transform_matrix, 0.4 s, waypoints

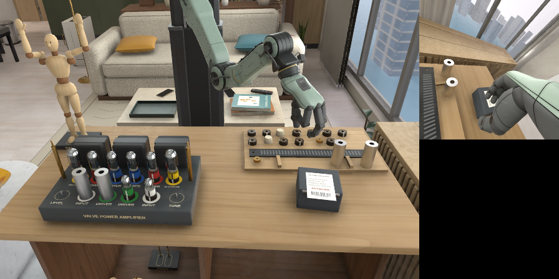R 622 404 185, 0 -1 -100, 79 62 0, 45, tips 20 24 149, 30 88 150, 8 88 149, -14 48 79. Base. Camera 1511 185 703, -84 -7 -53, -6 100 -4
matrix: -0.617 0.787 0.001 0.622 0.787 0.617 -0.008 0.404 -0.007 -0.004 -1.000 0.185; gripper: 0.045; thumb: 0.020 0.024 0.149; index: 0.030 0.088 0.150; middle: 0.008 0.088 0.149; ring: -0.014 0.048 0.079
base: 0.000 0.000 0.000

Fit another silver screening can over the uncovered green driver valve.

matrix: -0.759 0.651 -0.002 0.579 0.651 0.759 0.006 0.535 0.005 0.003 -1.000 0.130
